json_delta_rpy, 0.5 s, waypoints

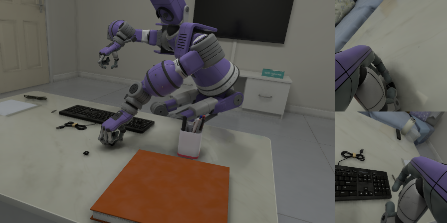R 510 -60 662, 0 0 -100, 98 21 0, 12, tips 17 28 106, 17 67 108, 6 43 74, -10 40 66. L 592 361 452, 0 1 -100, -97 -24 0, 4, tips 17 -33 106, 18 -59 108, 6 -44 69, -10 -40 61. Camera 801 1211 890, -43 -85 -32, -90 43 8

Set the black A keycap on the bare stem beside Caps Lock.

{"right": {"position": {"x": 0.4, "y": 0.1, "z": -0.2}, "rotation": {"roll": -0.1, "pitch": 0.2, "yaw": 0.8}, "grip": 0.13, "thumb": {"thumb_x": 0.0, "thumb_y": 0.1, "thumb_z": 0.4}, "index": {"index_x": 0.5, "index_y": -0.6, "index_z": 0.2}, "middle": {"middle_x": 0.0, "middle_y": 0.1, "middle_z": -0.3}, "ring": {"ring_x": 0.0, "ring_y": -0.1, "ring_z": -0.6}}, "left": {"position": {"x": 0.0, "y": -0.1, "z": 20.0}, "grip": 0.00, "thumb": {"thumb_x": -0.1, "thumb_y": -2.0, "thumb_z": -1.2}, "index": {"index_x": 0.3, "index_y": 3.3, "index_z": -1.7}, "middle": {"middle_x": 0.0, "middle_y": 0.0, "middle_z": -2.0}, "ring": {"ring_x": 0.0, "ring_y": -1.1, "ring_z": -1.2}}}
